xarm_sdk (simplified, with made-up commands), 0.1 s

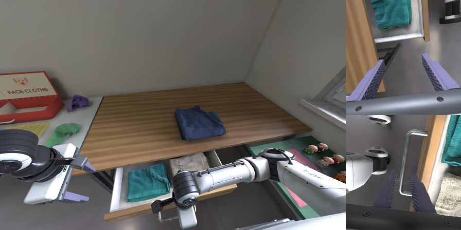R 228 -70 763, -7 0 -100, 100 -1 -7, 30. L 347 244 927, 10 0 -99, -99 1 -10, 80. Base. Head -12 42. Camera 152 -17 1369, 73 -15 -67, -21 -98 0
right.set_servo_cartesian([227.6, -70.1, 763.1, -176.2, 0.1, 89.3])
right.set_gripper_position(201)
left.set_servo_cartesian([347.2, 244.1, 927.1, -174.0, 0.0, -90.5])
left.set_gripper_position(528)
base.move(0.0, 0.0, 0.0)
head.move(-11.9, 41.9)

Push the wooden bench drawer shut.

right.set_servo_cartesian([227.1, -70.0, 760.6, -176.2, 0.2, 89.3])
left.set_servo_cartesian([347.2, 244.1, 927.1, -174.0, 0.0, -90.6])
head.move(-11.8, 41.9)
